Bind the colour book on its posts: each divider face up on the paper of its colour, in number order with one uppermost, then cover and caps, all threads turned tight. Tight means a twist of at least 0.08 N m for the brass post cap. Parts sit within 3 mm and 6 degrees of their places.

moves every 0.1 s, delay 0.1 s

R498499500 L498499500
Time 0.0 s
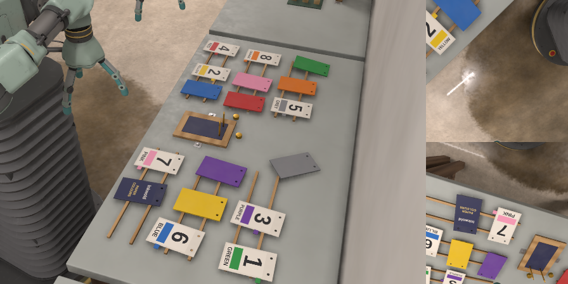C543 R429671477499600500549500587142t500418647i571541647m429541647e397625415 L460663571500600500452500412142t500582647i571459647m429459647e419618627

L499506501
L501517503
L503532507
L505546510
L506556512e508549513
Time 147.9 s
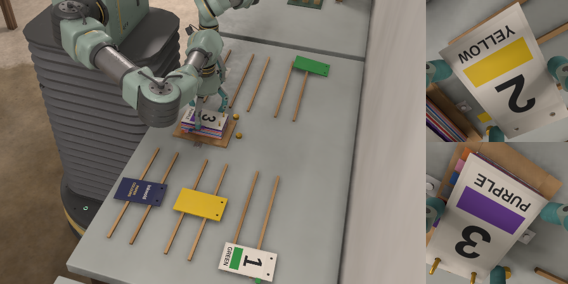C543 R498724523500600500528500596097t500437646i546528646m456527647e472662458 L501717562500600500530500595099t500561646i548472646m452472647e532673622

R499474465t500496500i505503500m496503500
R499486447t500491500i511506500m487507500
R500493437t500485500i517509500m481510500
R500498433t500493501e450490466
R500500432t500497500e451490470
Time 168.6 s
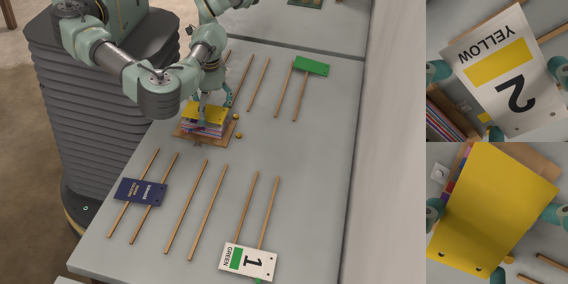C543 R501721522500600501528499596096t500438646i546528647m455527647e472658458 L501717562500600500530500595099t500561646i548472646m452472647e532672622

hold
R499502501
hold
hold
hold
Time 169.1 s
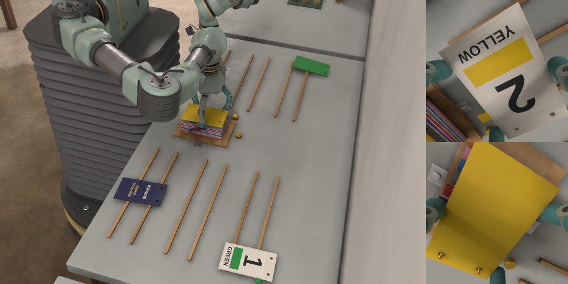C543 R501724522500600501528499596096t500438646i546528647m455527647e472660458 L501717562500600500530500595099t500561646i548472646m452472647e532672622

R499499501
hold
R499501501
R499503501
hold
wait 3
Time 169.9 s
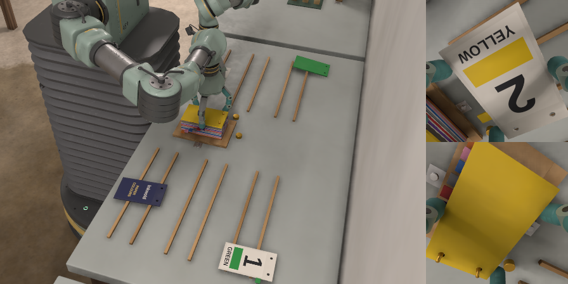C543 R501725522500600501528499596096t500438646i546528647m455527647e472661458 L501717562500600500530500595099t500561646i548472646m452472647e532672622

Rt500502500i501499500m499499500
R500497501t500501500i500499500m499500500
R500495501t500499500i501500500
R500491500t500498500i502501500m498501500
R499483500t500497500i504502500m497502500
R498476497t500496500i505503500m496502500 L499499498
R495475483t500491500i512506500m487507500 L498498486
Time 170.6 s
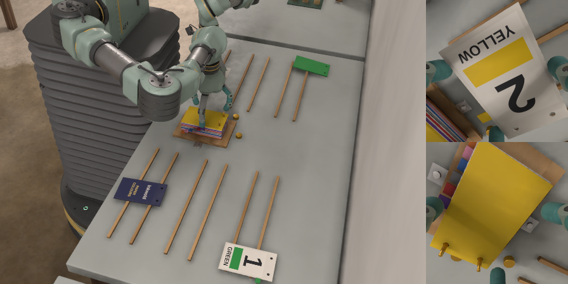C543 R501721522500600501528499596103t500435646i549529647m452529647e472658458 L501717562500600500530500595099t500561646i548472646m452472647e532672622

R491481464t500485500i517509500m482510500 L497498469
R487488447t500492501 L497497449
R485493437t500496500 L496496434
R484496433t500501500 L495497426
R484496432m499500500 L494497424
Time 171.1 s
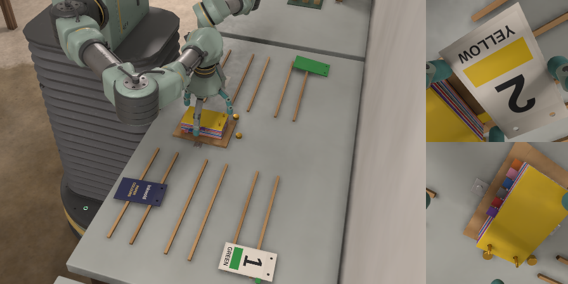C543 R497716504500600501528499596136t500423646i565538647m435538647e456654446 L500717544500600501530499596099t500561646i548471646m452472647e530671605

R484496433499501500500 L495498424
R484495433 L495500427
R485494434 L496505441
R486494437 L497510457e480508465
R488495447e460494489 L498510477e487510480
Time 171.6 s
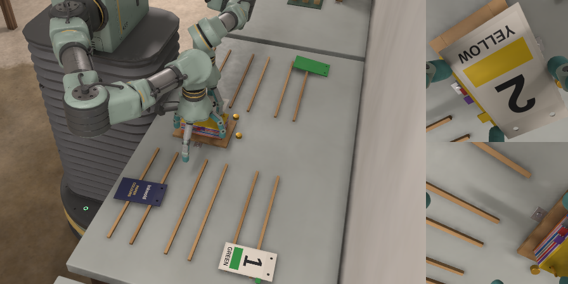C543 R491715480500600501529499596136t500423646i565538647m434538647e438652438 L498717519500600501530499595099t500561646i548471646m452472647e522668585

R490496461 L499506490
R494496477
hold
L499499501499500500500
hold
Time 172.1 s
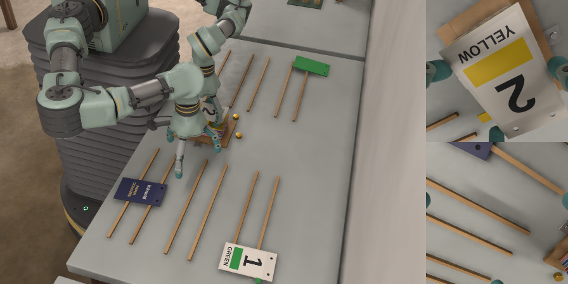C543 R488714467500600501529499596136t500423646i565538647m434538647e425651435 L498720515500600500530500595099t500561646i548472646m452472647e519671580

hold
hold
L499500502
L499502502
L500504501
L500505501
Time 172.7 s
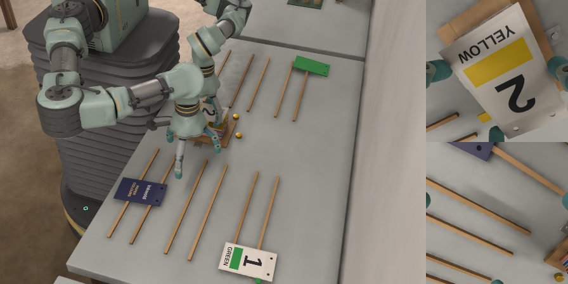C543 R488714467500600500529500596136t500423646i565538647m434538647e425651435 L498720515500600500530500595099t500561646i548471646m452472647e519671581

L500506501
L499506501
L499505501
hold
hold
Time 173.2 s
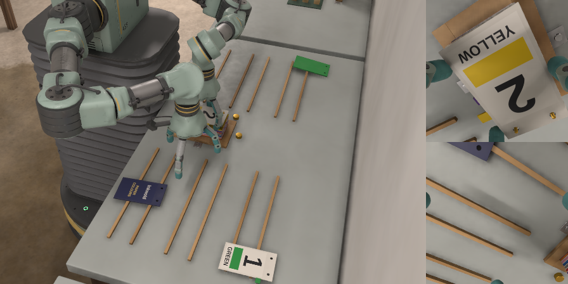C543 R488714467500600500529500596136t500423646i565538647m434538647e426651435 L498723514500600500530500595099t500561646i548472646m452472647e519673581

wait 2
L499501502
L499503502
L499505502
L500505501
hold
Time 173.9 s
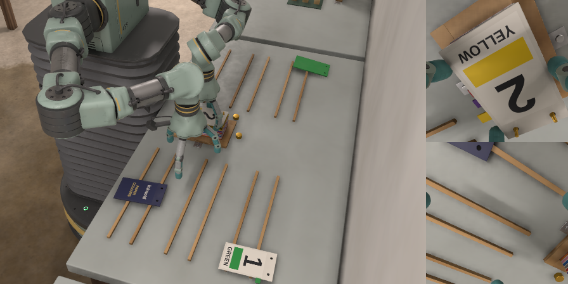C543 R488714467500600500529500596136t500423646i565538647m434538647e426651435 L498724515500600500530500595099t500561646i548471646m452472647e519674581

hold
L499500501
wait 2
L499498501t500499500i500501500m500501500
L499497501t500501500i500499500m501500500
L499494501t500502500i501499500m499499500
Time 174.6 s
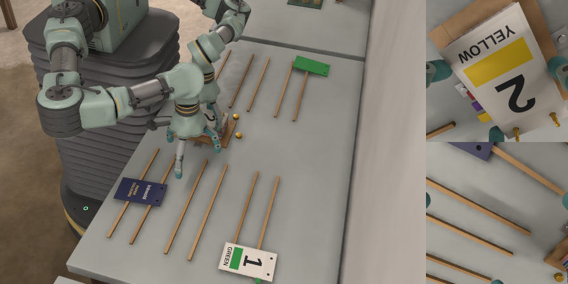C543 R488714467500600500529500596136t500423646i565538647m434538647e426651435 L498725514500600500530500595099t500562646i547471646m453472647e519675581

L499491501t500503500i503499500m497498500
L499482502t500504500i504498500m495498500
L502474504t500502500i506497500m494497500
L515474515t500499500i505498500
L530480528500501500500
